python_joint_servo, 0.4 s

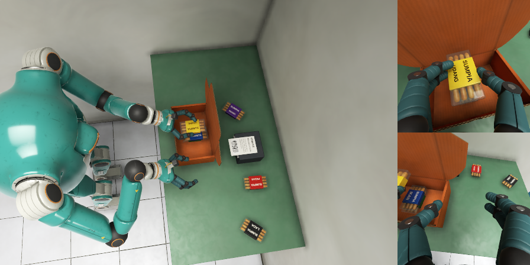R joints 40 29 -16 135 9 -101 118, 513 -177 963, 79 3 -61, 12 -99 12, 81, tips 0 -50 146, 12 48 147, -12 48 147. L joints 40 2 -26 117 -15 -82 107, 552 12 935, 86 -15 -49, -26 -96 -15, 46, tips 0 32 145, 12 -26 146, -12 -36 147. Torso joints 453. Base. Camera 450 -438 2116, 10 33 -94, 99 -16 5
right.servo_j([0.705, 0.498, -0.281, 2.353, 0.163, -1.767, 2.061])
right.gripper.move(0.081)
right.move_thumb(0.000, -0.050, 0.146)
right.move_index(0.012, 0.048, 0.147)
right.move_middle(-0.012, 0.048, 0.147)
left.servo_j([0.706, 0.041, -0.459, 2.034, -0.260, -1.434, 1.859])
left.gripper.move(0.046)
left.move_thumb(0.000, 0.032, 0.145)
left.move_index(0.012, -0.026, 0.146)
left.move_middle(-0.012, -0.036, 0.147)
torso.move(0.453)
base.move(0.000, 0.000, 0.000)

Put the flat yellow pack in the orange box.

right.move_index(0.012, 0.049, 0.147)
right.move_middle(-0.012, 0.049, 0.147)
left.servo_j([0.685, 0.035, -0.454, 1.947, -0.249, -1.380, 1.862])
left.gripper.move(0.032)
left.move_thumb(0.000, 0.025, 0.143)
left.move_index(0.012, -0.026, 0.145)
left.move_middle(-0.012, -0.024, 0.145)
